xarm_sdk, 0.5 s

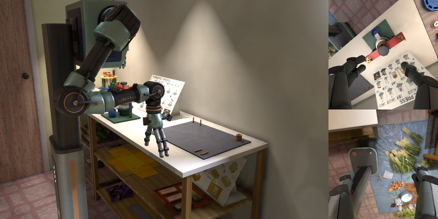R 185 -261 972, 0 -6 -100, 1 -100 6, 126, tips 0 -75 146, 12 74 147, -12 74 147. L 426 666 1196, 0 0 -100, 55 84 0, 80, tips 0 49 146, 12 -48 147, -12 -48 146. Base. Camera -310 -1192 1426, 48 83 -27, 87 -50 1
right.set_servo_cartesian([184.9, -260.6, 972.1, 176.5, -0.1, 0.6])
right.set_gripper_position(850)
right.move_thumb(0.0, -74.9, 145.6)
right.move_index(11.5, 73.7, 146.7)
right.move_middle(-11.5, 73.7, 146.7)
left.set_servo_cartesian([425.8, 666.5, 1195.8, -180.0, -0.1, 146.7])
left.set_gripper_position(539)
left.move_thumb(0.0, 49.2, 145.7)
left.move_index(11.5, -47.8, 146.6)
left.move_middle(-11.5, -48.0, 146.4)
base.move(0.0, 0.0, 0.0)

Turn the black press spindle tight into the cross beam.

finish()
